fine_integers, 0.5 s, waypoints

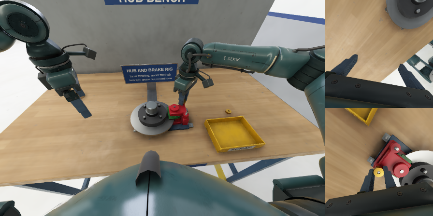R 463 -132 85, 1 0 -100, -75 67 0, 24. L 392 229 168, 0 0 -100, -87 -50 0, 110. Base. Head -5 46. Camera 110 -7 412, 69 -6 -72, -9 -100 0
46313,-13150,8498,-12826,28608,16,2433,39163,22928,16848,-27202,15715,74,11000,0,0,0,-885,8030

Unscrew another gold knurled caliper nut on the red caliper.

46167,-13165,8397,-12011,28914,-21,1377,39144,22910,16849,-27202,15714,73,11000,-31,9,0,-892,8027
